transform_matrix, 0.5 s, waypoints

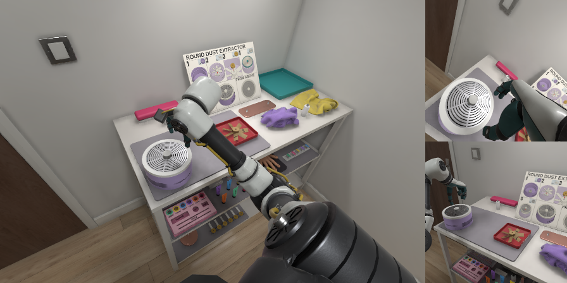R 468 -355 982, 0 0 -100, 99 -17 0, 71, tips 15 4 124, 24 89 125, 6 89 125, -10 40 66, -21 39 59. Base. Head -47 42. Camera 75 -66 1425, 47 -54 -69, -73 -68 4
matrix: 0.171 0.985 0.000 0.468 0.985 -0.171 0.002 -0.355 0.001 -0.001 -1.000 0.982; gripper: 0.071; thumb: 0.015 0.004 0.124; index: 0.024 0.089 0.125; middle: 0.006 0.089 0.125; ring: -0.010 0.040 0.066; little: -0.021 0.039 0.059
base: 0.000 0.000 0.000
head: -0.817 0.728

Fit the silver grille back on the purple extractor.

done
